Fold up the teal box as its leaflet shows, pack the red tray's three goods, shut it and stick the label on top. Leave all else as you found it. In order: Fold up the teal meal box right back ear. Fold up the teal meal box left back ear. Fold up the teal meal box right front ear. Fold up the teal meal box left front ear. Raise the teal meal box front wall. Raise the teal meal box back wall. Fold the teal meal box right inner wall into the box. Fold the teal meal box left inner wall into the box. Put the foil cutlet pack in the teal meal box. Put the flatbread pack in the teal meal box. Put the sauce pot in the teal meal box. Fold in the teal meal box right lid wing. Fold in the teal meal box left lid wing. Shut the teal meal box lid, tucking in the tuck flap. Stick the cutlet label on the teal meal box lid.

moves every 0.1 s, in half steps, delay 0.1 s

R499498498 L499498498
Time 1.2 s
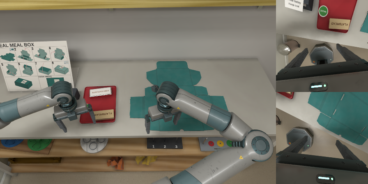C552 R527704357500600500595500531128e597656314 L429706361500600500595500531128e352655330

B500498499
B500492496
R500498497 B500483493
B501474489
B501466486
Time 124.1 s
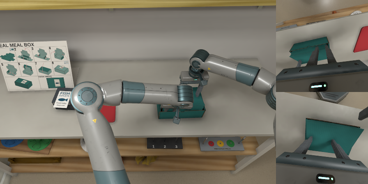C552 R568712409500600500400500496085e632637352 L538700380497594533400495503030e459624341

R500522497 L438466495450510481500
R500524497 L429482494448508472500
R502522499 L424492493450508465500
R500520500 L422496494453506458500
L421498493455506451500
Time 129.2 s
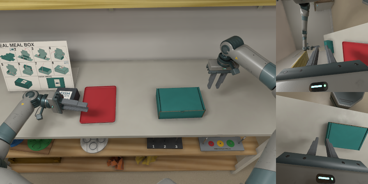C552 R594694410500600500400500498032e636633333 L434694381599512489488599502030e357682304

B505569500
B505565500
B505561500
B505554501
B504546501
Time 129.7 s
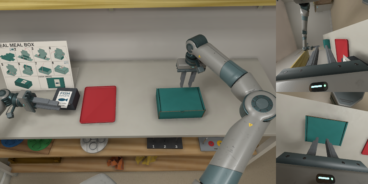C552 R559694413500600500400500498032e601633336 L399695383599512489488599502030e322681306

B503537501
B502528500
B501517500
hold
hold
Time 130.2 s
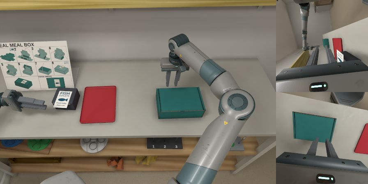C552 R543694414501600500400501497032e583633338 L383695385599512489488599502030e304681308

hold
R502498499
hold
hold
hold
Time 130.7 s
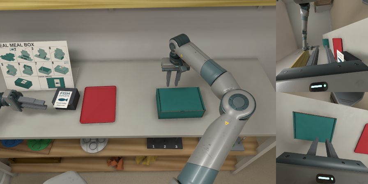C552 R544694414500600500400500497032e583633338 L384695384599512489488599502030e304682308

hold
L502500499
L495516509
L484534522
L475558540
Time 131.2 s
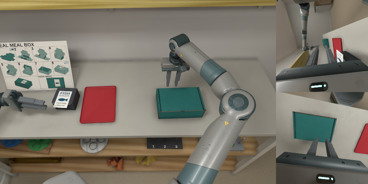C552 R544694414500600500400500497032e582633338 L383696385599512489488599502030e304682308

L466574551
L463586559
L464588558
L484572545
L508552527
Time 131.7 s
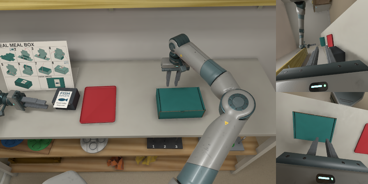C552 R544694415500600500400500497032e582633338 L376711396599512489488599502030e311688318

L529528511
L541514501
L545506496
L546504494500498500495
L541502494
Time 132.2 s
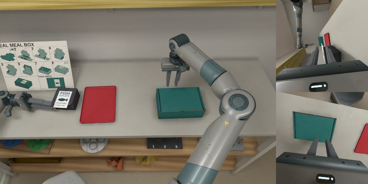C552 R544694414500600500400500497032e583633338 L382717398599512489488599502030e315692322

L531502494
L519500495
hold
hold
L503498498500500500489
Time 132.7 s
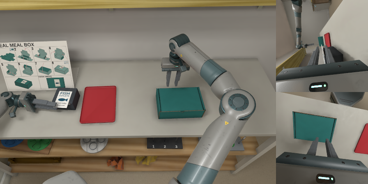C552 R544694414500600500400500497032e583633338 L387718398599512489488599502025e314693321

hold
hold
hold
L500498497500500500486
hold
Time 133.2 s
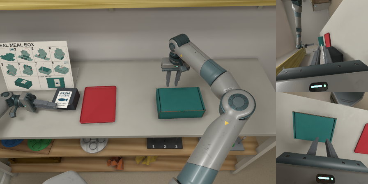C552 R544694414500600500400500497032e582633338 L387718398599512489488599501001e314693321

L500492497e503492508
L500470497
L503442498
L515408496
L533390497500500503500
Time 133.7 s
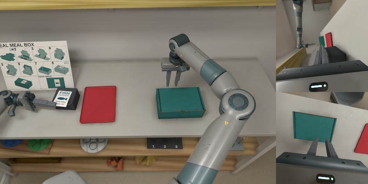C552 R544694415500600500400500497032e583633338 L387713398599512490488599501000e314691321

L569402497
L602426497501498504500
L629456496e514484522
R504500499 L640474498501496504500
R521502501 L644488497
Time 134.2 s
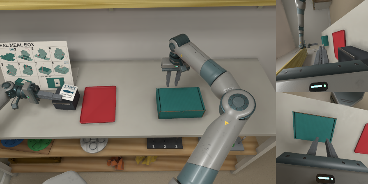C552 R544694414500600500400500497032e582633338 L404697398599514490486599501000e313684322

R545504506 L647492497501496504500
R573508512 L646494496501496504500
R591512516 L647494497501494504500
R587512514 L646492496e550496555
R571510511 L644492497500496503500e558492562
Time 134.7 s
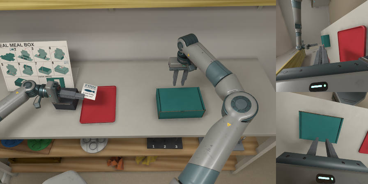C552 R555696417500600500400500497032e585635337 L433696398598517493483598501000e319684330

R545504506 L644492497500496503500e562486563
L643496498
R507498499 L644498497502496503500
L644498497502496503500
L643500495
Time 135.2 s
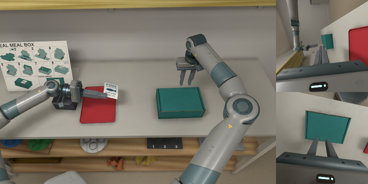C552 R563697418500600500400500497032e587637336 L462695398598519495481598501000e332682342

L643500495500496503500
L643502498
L643502498500496503500
L643504498
L643504495
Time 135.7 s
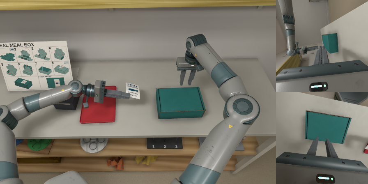C552 R563697418500600500400500497032e587637336 L492696398598521496479598500000e350679355

L642504497501498502500
L643504495500496503500
L642506497
L642508497
L642510497501498502500
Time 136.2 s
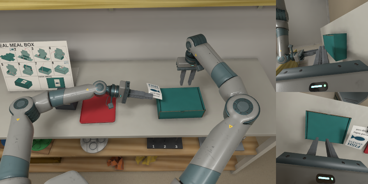C552 R563697418500600500400500497032e587637336 L521697397597522497478597500000e375675364

L640514498501496502500
L642516497
L637516498501496502500
L619514497
L592510497501498502500
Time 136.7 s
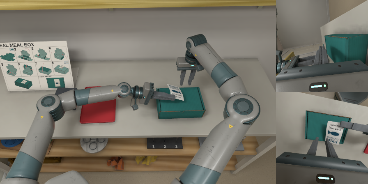C552 R563697418500600500400500497032e587637336 L550701397597524499476597500000e402676367

L554506498
hold
hold
hold
hold
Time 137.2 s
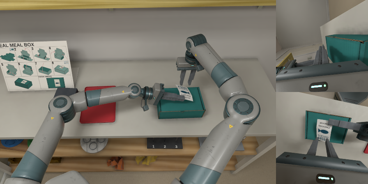C552 R563697418500600500400500497032e587637336 L559702398597524499476597500000e415676366

hold
hold
hold
R496496498 L495496496
hold
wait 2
